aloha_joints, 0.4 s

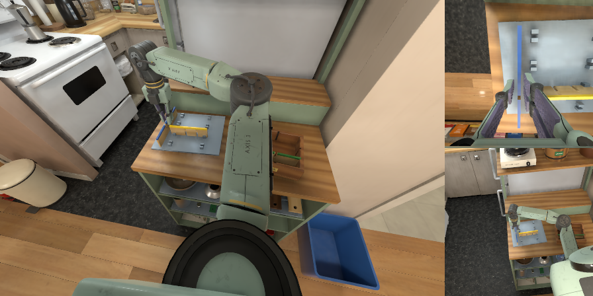R joints 9 103 -90 77 -77 93 71, 741 301 70, 0 0 -100, -4 -100 0, 18. Torso joints 618. Camera 232 8 513, 64 7 -77, 11 -99 0
[0.159, 1.803, -1.570, 1.349, -1.346, 1.622, 1.241, 0.15, 0.618]

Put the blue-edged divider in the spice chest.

[0.162, 1.781, -1.587, 1.364, -1.364, 1.598, 1.239, 0.00, 0.618]
